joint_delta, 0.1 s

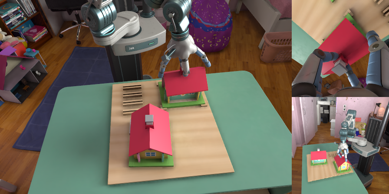R joints 53 -86 17 108 -10 46 -124, 476 122 163, 6 18 -98, -96 27 -1, 22, tips 0 -20 157, 99 0 155, 0 21 156, -97 0 156. Torso joints 564. Camera 970 -201 683, -61 19 -77, 35 94 -5

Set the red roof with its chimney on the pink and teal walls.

R508500505510495482495485t500524486i500500500m500461471r500500500
